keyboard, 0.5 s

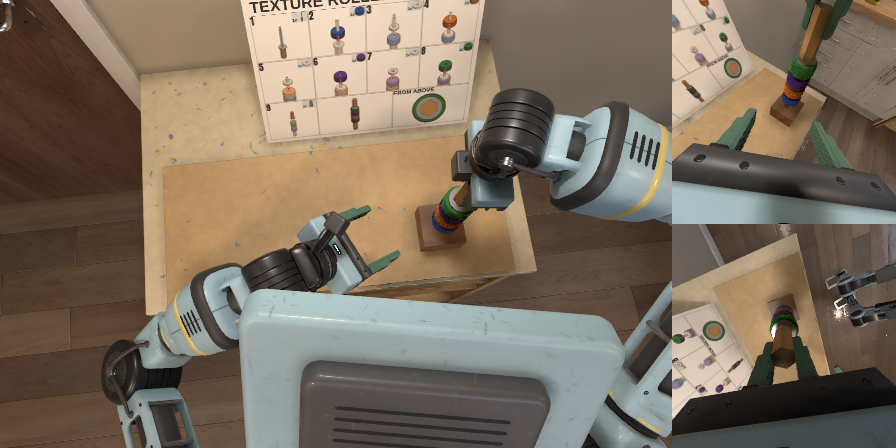R 198 751 240, 0 100 0, 0 0 -100, 25. L 61 813 183, 70 57 43, 52 1 -85, 75. Base. Camera 1030, 0 97 24, 100 0 0

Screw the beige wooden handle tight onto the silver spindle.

R> q4 z17
